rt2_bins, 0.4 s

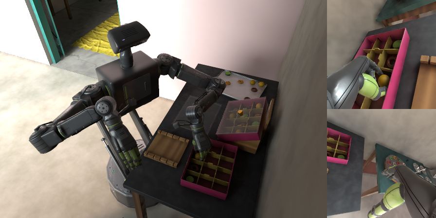R 424 -251 237, 0 0 -100, 100 0 0, 96, tips 15 -12 123, 21 106 124, 4 106 125, -13 107 122, -28 104 102. L 499 73 30, 1 -1 -100, -97 25 -1, 16, tips 15 -25 125, 15 -68 125, 7 -44 67, -10 -42 59, -22 -41 53. Base. Camera 985 -504 1053, -58 44 -69, 61 79 -2

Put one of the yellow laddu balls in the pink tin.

0 128 128 128 128 128 128 0 128 128 128 128 128 128 128 128 128 128 128 128 128 128 128 128 128 129 128 128 128 213 128 133 129 128 122 129 128 128 128 128 128 128 128 128 128 128 128 128
